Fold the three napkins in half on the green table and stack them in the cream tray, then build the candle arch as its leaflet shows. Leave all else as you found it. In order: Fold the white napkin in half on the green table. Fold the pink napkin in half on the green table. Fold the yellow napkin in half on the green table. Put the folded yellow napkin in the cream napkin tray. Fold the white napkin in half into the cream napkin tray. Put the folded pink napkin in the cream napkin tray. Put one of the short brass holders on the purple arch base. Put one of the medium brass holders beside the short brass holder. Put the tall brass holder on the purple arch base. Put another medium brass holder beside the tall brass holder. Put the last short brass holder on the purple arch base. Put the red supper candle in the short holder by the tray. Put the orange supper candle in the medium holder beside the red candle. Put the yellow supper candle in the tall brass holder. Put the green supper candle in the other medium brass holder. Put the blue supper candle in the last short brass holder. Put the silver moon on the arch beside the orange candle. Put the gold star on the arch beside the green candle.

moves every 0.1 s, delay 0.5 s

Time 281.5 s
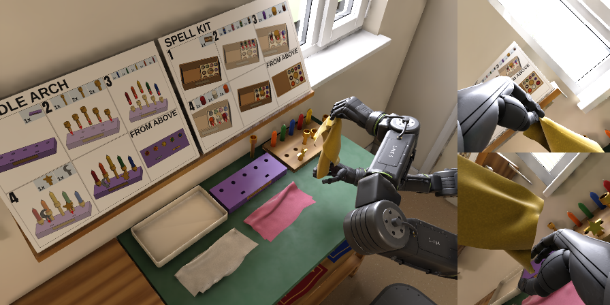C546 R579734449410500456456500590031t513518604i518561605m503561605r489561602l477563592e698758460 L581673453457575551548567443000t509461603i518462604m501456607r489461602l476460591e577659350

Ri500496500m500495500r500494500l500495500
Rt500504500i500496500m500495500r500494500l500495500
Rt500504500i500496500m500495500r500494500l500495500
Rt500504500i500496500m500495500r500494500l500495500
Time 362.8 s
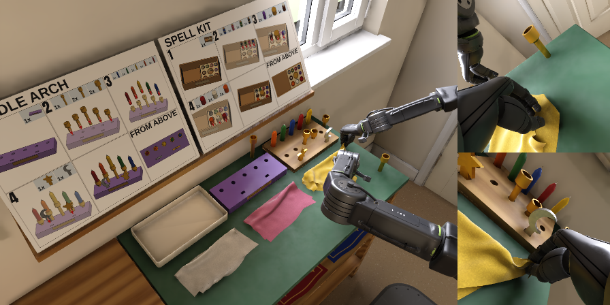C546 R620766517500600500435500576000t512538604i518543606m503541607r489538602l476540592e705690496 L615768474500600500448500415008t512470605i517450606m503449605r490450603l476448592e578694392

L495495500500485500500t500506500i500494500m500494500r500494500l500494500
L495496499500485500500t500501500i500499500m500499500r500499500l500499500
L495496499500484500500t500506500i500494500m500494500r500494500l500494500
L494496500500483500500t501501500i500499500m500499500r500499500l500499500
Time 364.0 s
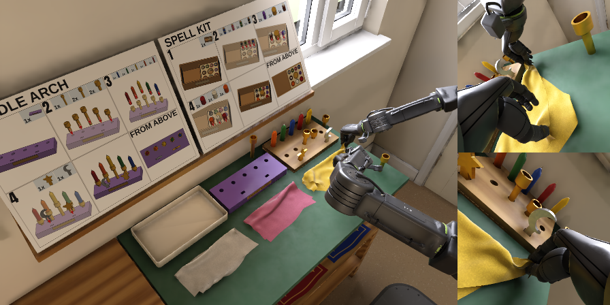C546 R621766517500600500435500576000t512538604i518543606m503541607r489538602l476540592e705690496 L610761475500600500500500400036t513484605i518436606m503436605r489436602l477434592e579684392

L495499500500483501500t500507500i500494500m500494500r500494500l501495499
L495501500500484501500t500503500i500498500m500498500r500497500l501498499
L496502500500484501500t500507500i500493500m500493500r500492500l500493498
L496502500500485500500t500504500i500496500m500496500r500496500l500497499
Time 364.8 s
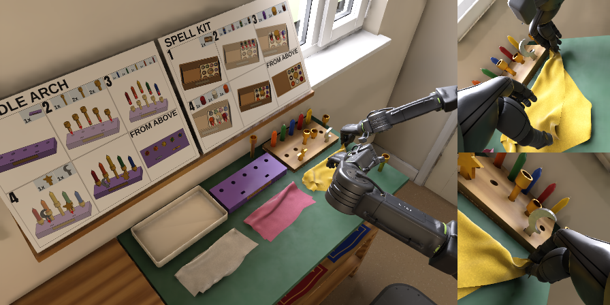C546 R621766517500600500435500576000t512538604i518543606m503541607r489538602l476540592e705690496 L606760476500600500537500407054t512494605i518428606m503428605r489427602l477425592e579685393

L497502500500488500500t500505499i500496499m500495500r500495500l500496498e506502509
L497501500500488500500
hold
L499500500
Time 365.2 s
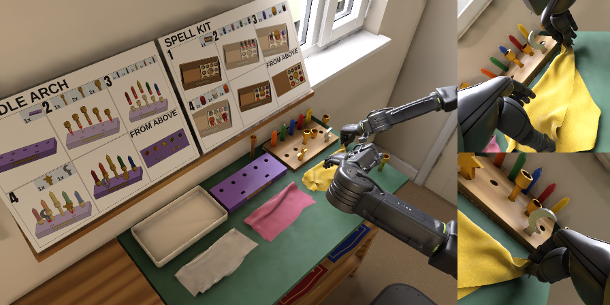C546 R621766517500600500435500576000t512538604i518543606m503541607r489538602l476540592e705690496 L604761476500600500553500415072t512503605i518418606m503418605r489418602l477418589e581687396

L500500499
hold
hold
L500505501500499500500
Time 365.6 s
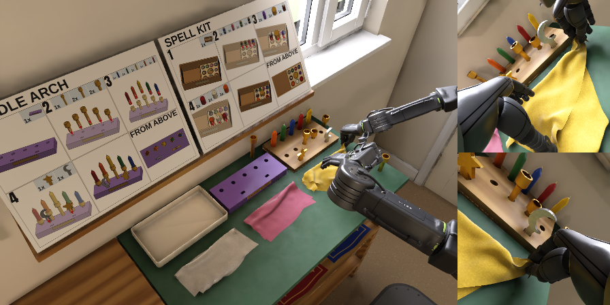C546 R621766517500600500435500576000t512538604i518543606m503541607r489538602l476540592e705690496 L603762476500600500564499423081t512507604i518414605m503414605r489413602l477414587e582687398

L500511503
L500516503
L500517501
L500515499
L500512499
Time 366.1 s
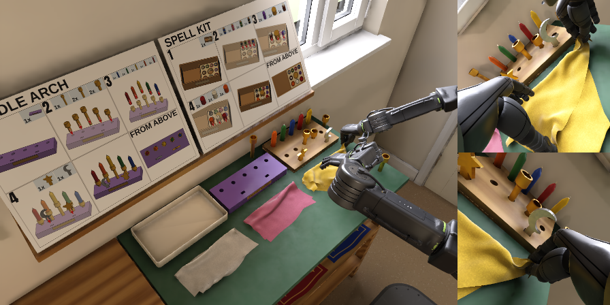C546 R621766517500600500435500576000t512538604i518543606m503541607r489538602l476540592e705690496 L603762476500600500565499424081t512508604i518414605m503414605r489413602l477414587e582687398

L500508499
L501505499t500498501i500502501m500502500r500502500l500502501
L500503500t500494502i500504501m500501500r500506500l500505503
L499501501t501486502i499508501m500503500r500506500
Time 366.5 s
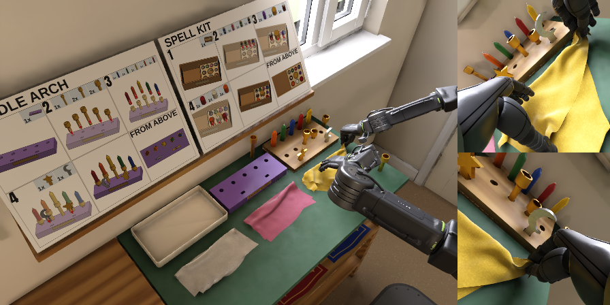C546 R621766517500600500435500576000t512538604i518543606m503541607r489538602l476540592e705690496 L603768477500600499565499424081t512508604i518414605m503414605r489413602l477414587e583691400

L498500502t501472501i499514502m500506500
L498499502t502458495i499521501m500511500
L497499502t503460490i500522499m500512500r500502500l500502501
L497500502t503468485i500528492m500522497r500506500l500505502
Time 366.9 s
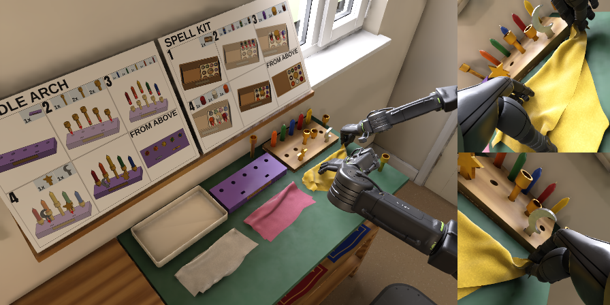C546 R621766517500600500435500576000t512538604i518543606m503541607r489538602l476540592e705690496 L603770477500600499565499424080t512507604i518414605m503414605r489414602l477415587e583693400

L498500502t502483490i500524492m500524497r500511500l500510502
L498499502t500498498i500512496m500516498r500511500
L498499502t499507503i500504499m500502500r500506500l500503501e502497502
L498499501t498515506i500499500m500498501r500508500l500508500
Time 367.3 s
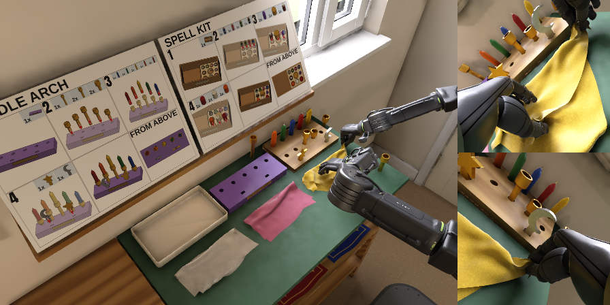C546 R621766517500600500435500576000t512538604i518543606m503541607r489538602l476540592e705690496 L602770478500600500565499424032t514472605i517432607m503423605r489420602l477419589e584693401

L498499502t497528507i500489501m500490502r500503500l500503500
L498499502t498519505i500493502m500497502r500507500l500508499
L498500502t499516502i500491501m500494501r500499500l500499500
L498500501t500504500i500498500m500499500r500501500l500502500
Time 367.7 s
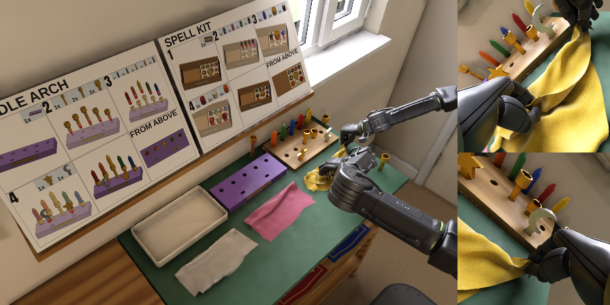C546 R621766517500600500435500576000t512538604i518543606m503541607r489538602l476540592e705690496 L601770479500600499565499424000t515458597i517447604m503445603r489432602l477428592e584693401

L498500501t500506500i500494500m500495500r500496500l500496500
L498499502t500501500i500499500m500498500r500499500l500499500
L498499502t500501500
L498499502t500497500i500503500m500502500r500503500l500502500
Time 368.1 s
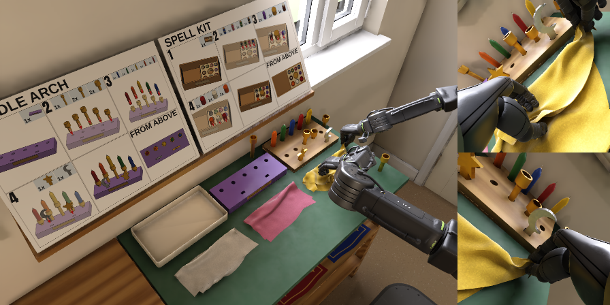C546 R621766517500600500435500576000t512538604i518543606m503541607r489538602l476540592e705690496 L600770480500600499565499424030t512482605i517439605m503439606r489437602l477435592e584693402

L498499502t501489498i500505499m500503499r500506500l500506500
L497499502t502478495i500511498m501506499r500506500l500506500
Lt504466487i500518495m501510497r500505500l501506500
L497499502t504467483i500519494m500512497r500504500l501505500
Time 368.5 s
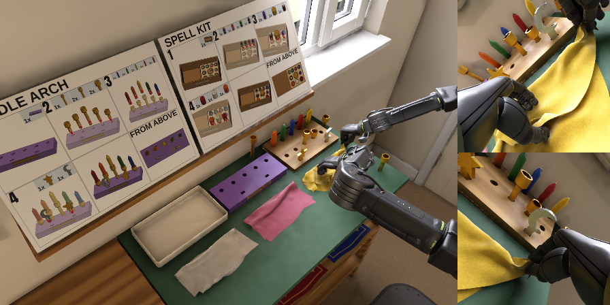C546 R621766517500600500435500576000t512538604i518543606m503541607r489538602l476540592e705690496 L600770481500600499565499424038t512486604i517435605m503436605r489435602l476433592e584693402

Lt503479488i500514495m500510497r500505500l500505500
L498499502t501490496i499512497m500506500r500506500l500505500
Lt500498501i499509498m500503500r500505500l500505500
Lt499503503i499507499m500501501r500504500l500504500
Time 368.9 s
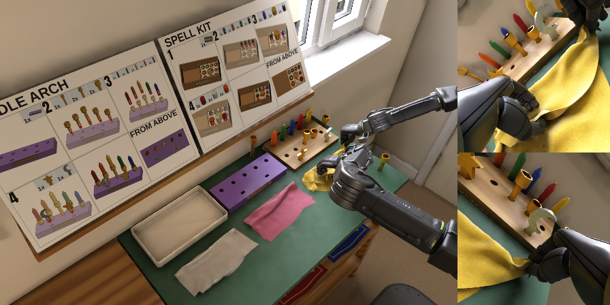C546 R621766517500600500435500576000t512538604i518543606m503541607r489538602l476540592e705690496 L599770482500600499565499424006t514464600i517448603m504442604r489441602l477440592e585693402

Lt499505504i500506499r500504500l500504500
L500500499t499508504i500504499l500503500
Lt499507503m500501500r500503500l500503500
Lt499506502i500501500
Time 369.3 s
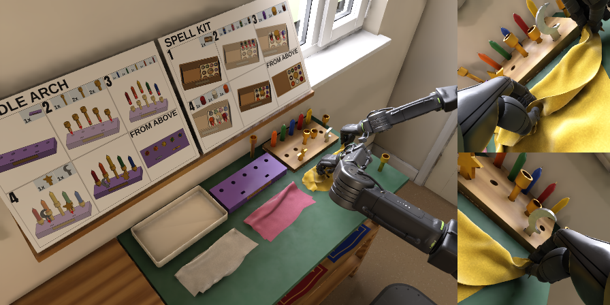C546 R621766517500600500435500576000t512538604i518543606m503541607r489538602l476540592e705690496 L598770483500600499565499424000t515456597i518447604m504449603r489447603l477445592e585693402

Lt499505502i500499501m500500501
hold
Lt500503501
Lr500501500l500501500
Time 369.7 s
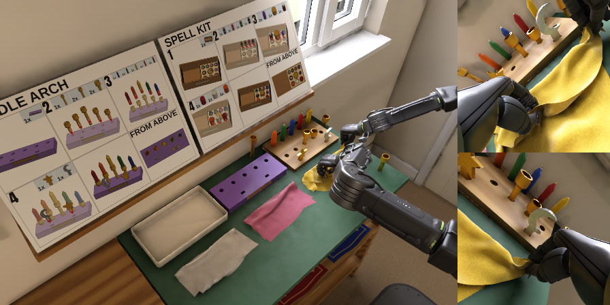C546 R621766517500600500435500576000t512538604i518543606m503541607r489538602l476540592e705690496 L598770483500600499565499424001t514463601i518450604m503449604r489451603l477450592e585693403

Lt500498500i500501500m500501500
L500499499t501491497i500505498m500503499
L500499500t502484494i499509497m500505498
Lt502484493i499509497m500505498r500501500l500501500
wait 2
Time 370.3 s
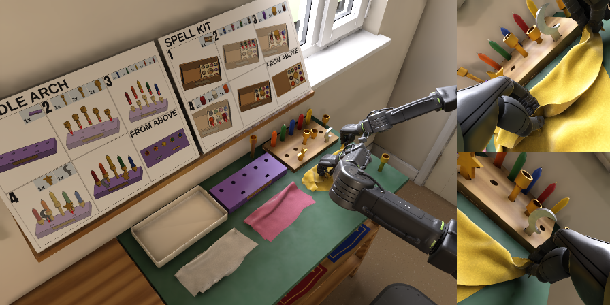C546 R621766517500600500435500576000t512538604i518543606m503541607r489538602l476540592e705690496 L598770483500600499565499424007t513469604i518450605m503449605r489453603l477452592e585694403

Lr500501500
Li500510496l500501500
Lt502486494m500504498
hold
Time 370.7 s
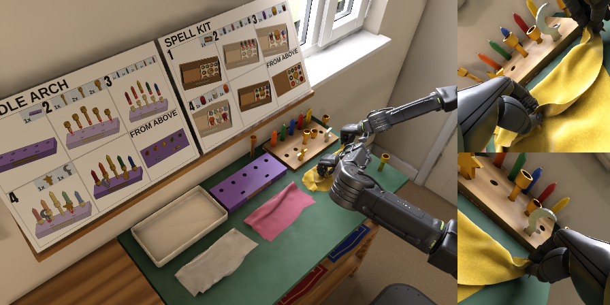C546 R621766517500600500435500576000t512538604i518543606m503541607r489538602l476540592e705690496 L598770483500600499565499424000t513464602i517451605m503452604r489454603l477453592e585694403

hold
L500494497
L499490495r500501500
L498485493501500500500
L498483492
L497482492501500501500
L497481491501500502500
L497481491e496486492
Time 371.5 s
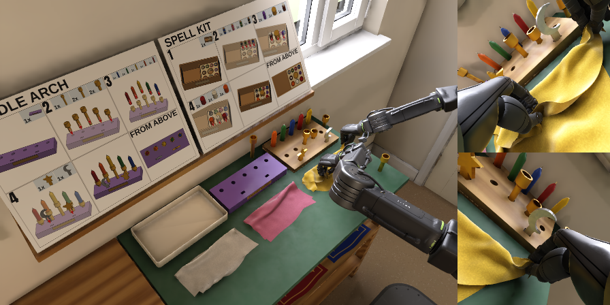C546 R621766517500600500435500576000t512538604i518543606m503541607r489538602l476540592e705690496 L598770483500600499565499424000t513463602i517451605m503452604r489455603l476454592e585693403

L498482491501500501500
L498484491501500501500
L498486492501500501500
L498490494501500501500
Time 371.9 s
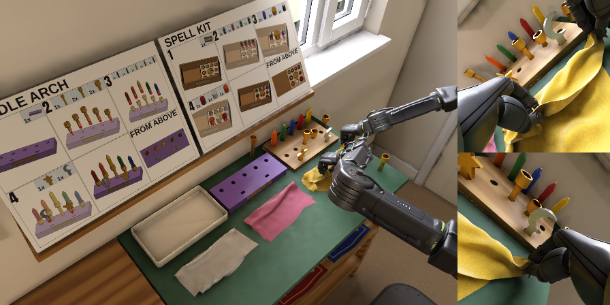C546 R621766517500600500435500576000t512538604i518543606m503541607r489538602l476540592e705690496 L597765481500600500565500424000t513463602i517451605m503452604r489456603l476454592e583690400

L499494497
hold
hold
hold
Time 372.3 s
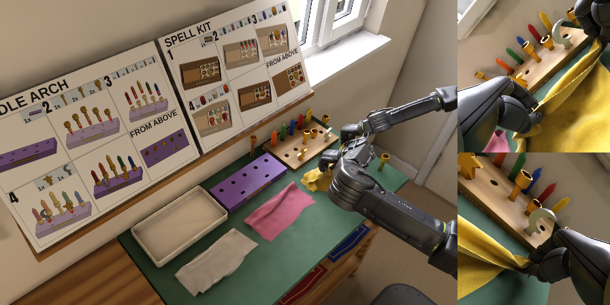C546 R621766517500600500435500576000t512538604i518543606m503541607r489538602l476540592e705690496 L596759479498600502565502424000t513463602i517451605m503452604r489456603l476454592e581686397

R502492497501500501500 L499493498t501489495i500510497m501504499
R502485495502500501500 L498487498501500501500t501488495
R503478493502500502500 L498482498502500502500t501487494i499511496
R503477492503500502500 L498480498t501486494i499511496m500505498l500501500
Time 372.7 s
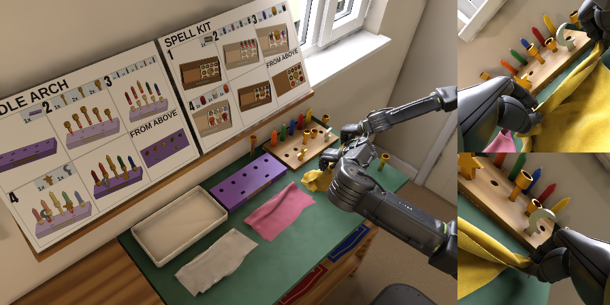C546 R620766517500600500435500576000t512538604i518543606m503541607r489538602l476540592e705690496 L596757478498600503565504424000t514463602i517450605m503452604r489456603l476454592e581685395

R503475492 L497479497502500502500
R503475491503500502500 L497478496502500502500e499488494
R503474491503500502500 L497477495503500502500r500501500e499487493
R503473490503500502500 L498477494503500502500e498487491
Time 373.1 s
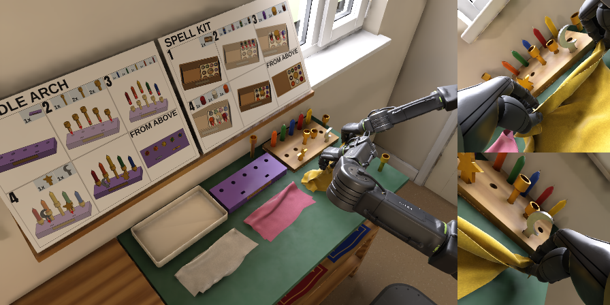C546 R621763516499600501435498576000t512538604i518543606m503541607r489538602l476540592e706689496 L595755478497600503565504424000t514463602i518451605m504452605r489456603l476454592e580684395

R503472489503500502500 L498476492503500502500e498487490
R503471488503500502500 L498476491503500503500
R504470486503500503500e508485498 L499475490503500503500
R505470485503500503500e508483497 L499474489503500503500
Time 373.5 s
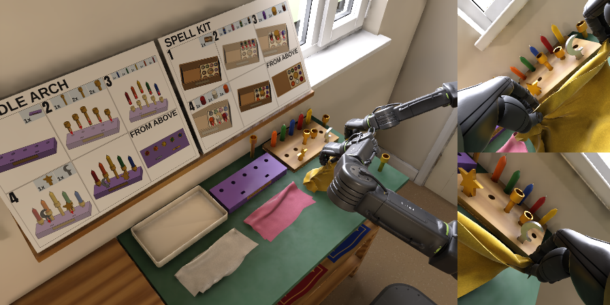C546 R621755514496600504435494576000t512538604i518542606m503541607r489538602l476540592e709685497 L594748477495600506565508424000t514463603i518451605m503452605r489456603l476455592e580680393

R505469484503500503500 L499473488503500503500
R505469484504500503500 L499473488503500503500
R504469484504500503500 L499473488504500503500
R504469484504500503500 L499473489504500503500
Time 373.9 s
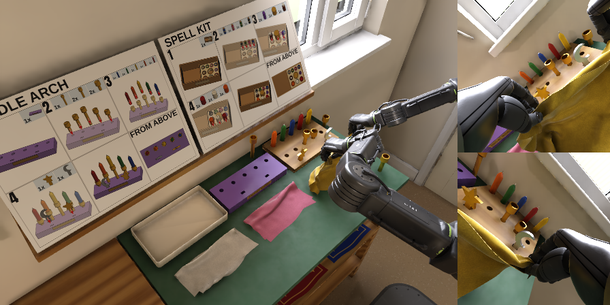C546 R622746510494599508435490575000t512538604i518542606m503541607r489538602l476540592e712681496 L593740475492599509565512425000t514463603i518451605m503452605r489457603l476455592e579676389

R504469485503500503500 L499474489503500503500
R504469485503500503500 L499473489503500503500e500487487
R504469486504500503500 L500474490503500503500e501487487
R504470486504500503500 L500474490504500503500t501485494e501487487
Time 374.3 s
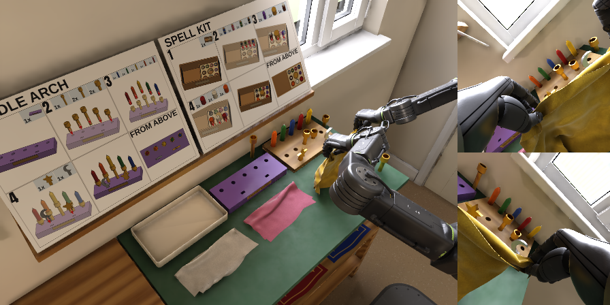C546 R624735505489599513436484575000t512538604i518542606m503541606r489538602l476540592e716674495 L593730471488598514564518425000t514463603i518451605m503452605r489457603l476455592e578670383

R503471487504500503500 L500475491503500503500
R503472488504500503500 L500476491503500503500t501485493i498512495
R503474488504500503500e503486494 L501477492503500503500m501506497l501501500
R503474489503500503500 L500478492503500502500i499513495r500501500e504487489
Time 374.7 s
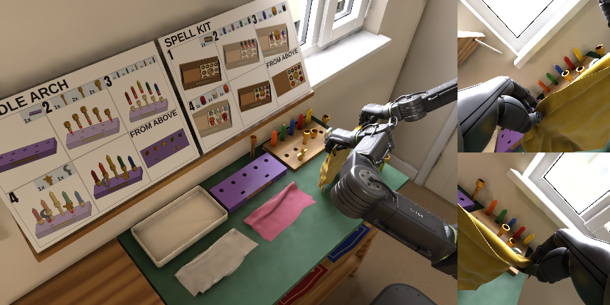C546 R625726501486598516436479574000t512538604i518543606m503541607r489538602l476540592e718671494 L592722468485597517563523426000t514463603i518451605m503452605r489457603l476455592e577668379

R502475489503500503500 L500479492503500502500e507482489
R502476489503500503500 L500480492503500502500e507482489
R502477490503500503500 L501480493502500503500
R503479491503500502500e502487493 L501482493502500502500
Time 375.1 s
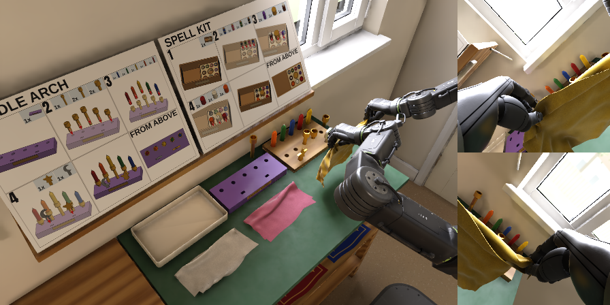C546 R625716497483596520437473573000t512538604i518542606m503541607r489538602l476540592e720667493 L592714466482596521562528427000t513462603i517450606m503452605r489457603l476455592e578663375

R502485494e502489494 L501487495
L500493497501500501500
L500497498
hold
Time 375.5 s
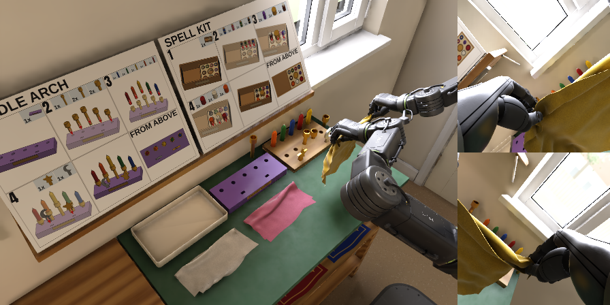C546 R626707493479595524438468572000t512538604i518542606m503541607r489538602l476540592e721662491 L592706463479595525562532428000t514462603i518450606m504452605r489458603l477456592e580657370

hold
R501499499
hold
hold
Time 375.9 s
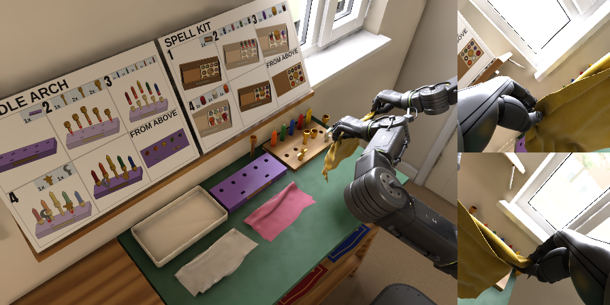C546 R626703492478594526439466571000t512538604i518542606m503541607r489538602l476540592e722659489 L592703462478594526561534428000t514462603i518450606m504452605r489458603l477456592e580656368

hold
hold
hold
hold
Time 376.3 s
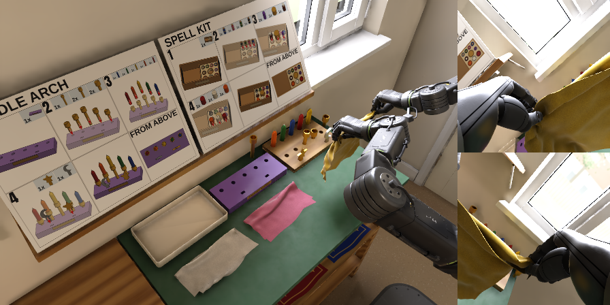C546 R626703492478594526439466571000t512538604i518542606m503541607r489538602l476540592e722659489 L592703462478594526561534428000t514462603i518450606m504452605r489458603l477456592e580656368

hold
hold
hold
hold
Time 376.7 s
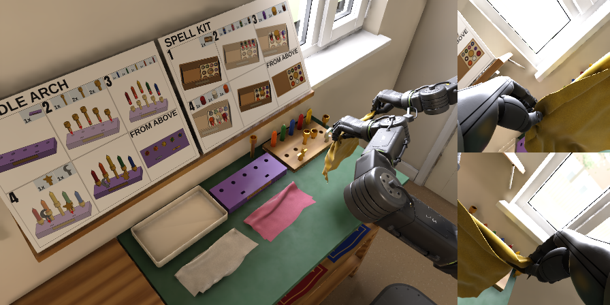C546 R626703492478594526439466571000t512538604i518542606m503541607r489538602l476540592e722659489 L592703462478594526561534428000t514462603i518450606m504452605r489458603l477456592e580656368

hold
hold
hold
hold
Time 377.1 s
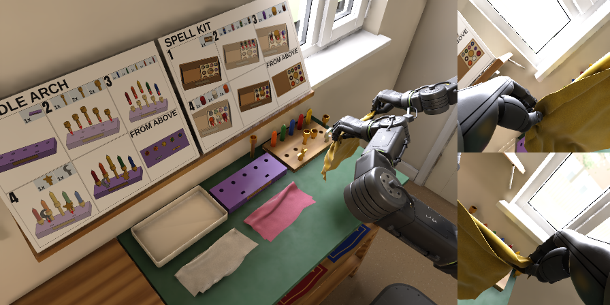C546 R626703492478594526439466571000t512538604i518542606m503541607r489538602l476540592e722659489 L592703462478594526561534428000t514462603i518450606m504452605r489458603l477456592e580656368

hold
hold
hold
hold
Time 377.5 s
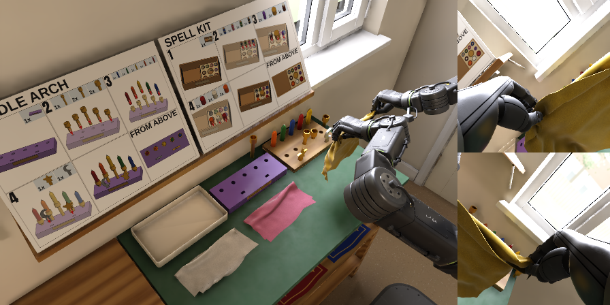C546 R626703492478594526439466571000t512538604i518542606m503541607r489538602l476540592e722659489 L592703462478594526561534428000t514462603i518450606m504452605r489458603l477456592e580656368

hold
hold
hold
hold
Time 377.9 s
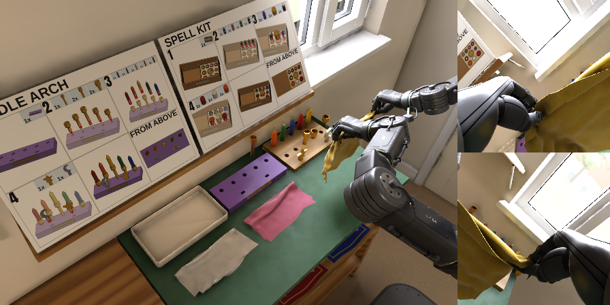C546 R626703492478594526439466571000t512538604i518542606m503541607r489538602l476540592e722659489 L592703462478594526561534428000t514462603i518450606m504452605r489458603l477456592e580656368

hold
R497500504502500501500 L496501504501500501500
R492501510503500502500 L492502510502500502500t499507502i500503500m499501500r500494500l500496500
R489503514503500503500 L489503514503500502500t498508502i500504499l499494500
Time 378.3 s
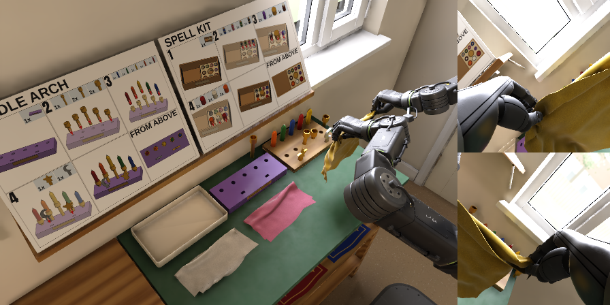C546 R626703492478594526439466571000t512538604i518542606m503541607r489538602l476540592e722659489 L592703462478594526561534428000t514462603i518450606m504452605r489458603l477456592e580656368

R487503516503500503500i496475486 L488503516503500502500m499502500r500496500l500496500
R487503516503500503500 L488503516503500502500t499503501i500501500m500501500
R487502516503500503500 L488503516503500503500t500497500i500502500m500502500r500504500l500504500
R487503516504500503500e491505502 L487503516504500503500t500494500i500504500m500505500r500506500l500506500
R487503516504500504500e491505502 L487503517504500503500t500494500i500505500r500506499l500506500
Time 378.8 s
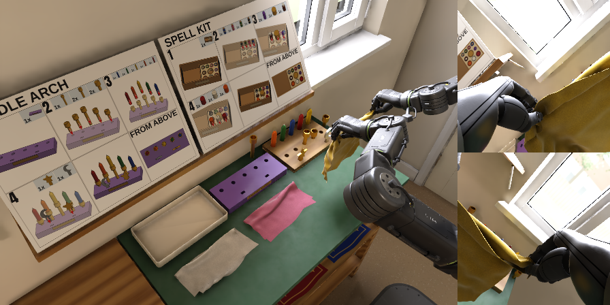C546 R625704494477593527439464571000t512538604i518542606m503541607r489538602l476540592e721660489 L590704464477593527561536429000t513465603i518452606m504452605r489455602l477454592e580657369

R487504517504500504500 L486504517504500503500i500502500m500501500r500503499
R487504517503500504500 L487505517504500503500t501493498i499504499m500502499r500500499l500500499e501506513
R487506516503500503500 L487507516504500503500r500499500
R488509515503500503500 L488509515503500503500t501496499i500501500m500502500
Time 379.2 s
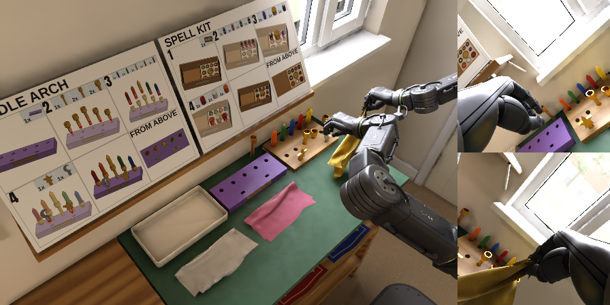C546 R621705499475592530440461570000t512537604i518542606m503541607r489538602l476540592e719662490 L586705469475592529560539430003t512469605i518454605m503454605r489454603l477452592e579659372

R489513512 L490513513502500502500
R492516511 L491515510
R495519506 L494519506t501497499
R499521501500499500500e494510503 L498521501500500500500
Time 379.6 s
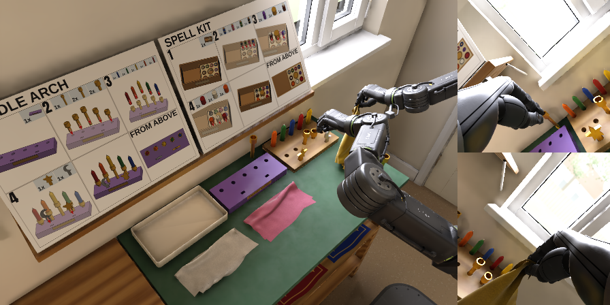C546 R616706505471590533441456568000t512537604i518542606m503540606r489538602l476540592e716663491 L581706476472590533559543432000t512465605i518458605m503457605r489459602l477458592e579661376

R503522495499499499500e497508503 L503522495499500499500
R507522490499498499500e500508503 L507522490
R510522486498497498500e503508503 L510522486498500498500
R512522484498497498500 L511522484498500498500
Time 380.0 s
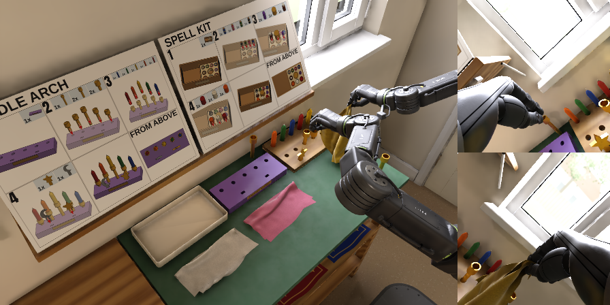C546 R612710510469588536442453567000t512537604i519542606m503540606r489538602l476540592e713667492 L577710481470589535558546433000t512465605i518457606m503458606r489458602l477457591e579664379

R512522483497497498500 L512522483497500498500e497506498
R512522482497497498500 L513523482497500498500e497505498
R512522482498496498500 L513522481497500498500e497505498
R513523481498496497500 L513522481498500498500e496508498
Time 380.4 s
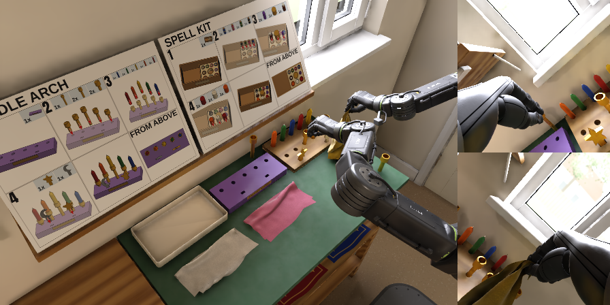C546 R612717510469589535441454567000t512537604i519542606m503540606r489538602l476540592e712670493 L577718480470589535558546432000t512465605i518457606m503458606r489458602l477457591e578668380

R513523481498495497500 L513522481498500498500e496509498
R513523481498495497500 L512522481498500498500e496509498
R513522481498494498500 L512523480497500497500
R513522481498494498500 L512522480
